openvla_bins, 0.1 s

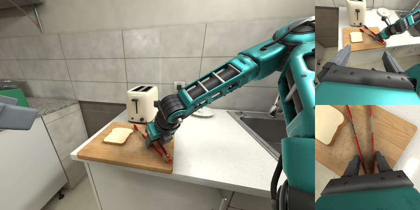R -12 148 426, -25 66 71, 87 -17 47, 50. L -221 8 158, 40 27 88, 88 17 -45, 94. Camera 327, 0 -94 -35

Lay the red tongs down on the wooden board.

128 123 126 128 128 128 136 128 128 128 128 128 128 255
